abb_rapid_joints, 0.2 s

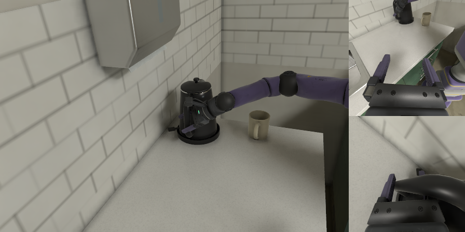R joints 84 72 -89 65 46 -36 -165, 475 -524 120, 68 -49 -54, -16 -82 55, 49. L joints 25 53 -5 113 127 -73 113, 322 114 204, 6 -97 -22, -97 -1 -23, 68. Torso joints 401. Camera 780 282 649, -28 -82 -50, -93 36 -8
T_ROB_R: MoveAbsJ [83.8,71.8,-89.1,65.1,46.4,-35.8,-165.4], vmax, fine, tool0;
T_ROB_R: g_MoveTo 49.0;
T_ROB_L: MoveAbsJ [25.4,52.8,-5.0,112.8,126.5,-73.1,113.0], vmax, fine, tool0;
T_ROB_L: g_MoveTo 68.0;
Set_torso [400.6];

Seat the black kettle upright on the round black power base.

T_ROB_R: MoveAbsJ [82.2,72.1,-88.4,64.5,45.9,-33.3,-162.0], vmax, fine, tool0;
T_ROB_R: g_MoveTo 68.0;
T_ROB_L: MoveAbsJ [25.4,52.8,-5.1,112.9,126.4,-73.0,113.0], vmax, fine, tool0;
